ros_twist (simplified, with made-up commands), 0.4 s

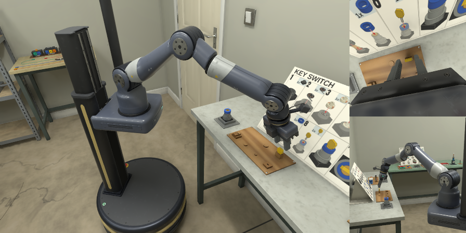R 713 -182 876, 29 19 -94, 56 -83 0, 36. Base. Camera 492 -856 1417, -21 81 -55, 97 22 -6

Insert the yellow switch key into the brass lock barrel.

twist: {linear: {x: -0.001, y: 0.000, z: -0.030}, angular: {x: 0.00, y: 0.00, z: 0.00}}
gripper: {position: 0.036}
cmd_vel: {linear: {x: 0.000, y: 0.000}, angular: {z: 0.000}}
